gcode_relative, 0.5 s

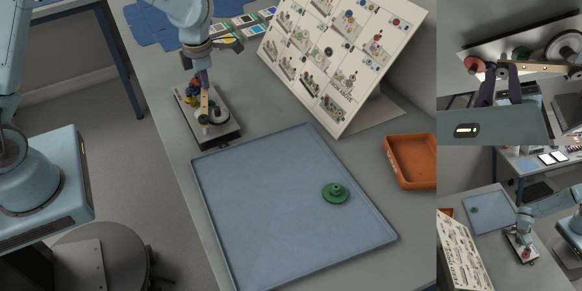R 555 -4 88, 1 0 -100, -6 -100 0, 23. Base. Camera 396 -674 589, 16 67 -73, 92 -36 -12

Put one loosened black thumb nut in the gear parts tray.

G91 G1 X10.0 Y6.2 Z0.2 A-0.3 B0.3 C63.7 S13.6
